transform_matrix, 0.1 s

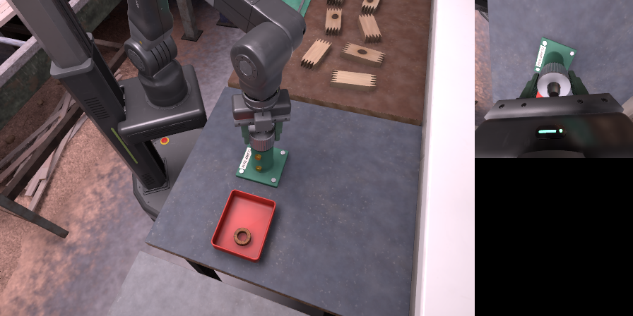R 284 -431 126, 0 0 -100, 99 -17 0, 58. Camera 182 -814 674, 5 53 -85, 97 -24 -9
matrix: 0.170 0.985 -0.002 0.284 0.985 -0.170 0.004 -0.431 0.004 -0.003 -1.000 0.126; gripper: 0.058

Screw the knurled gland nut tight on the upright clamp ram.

matrix: 0.591 0.806 0.000 0.284 0.806 -0.591 0.006 -0.432 0.005 -0.004 -1.000 0.127; gripper: 0.046
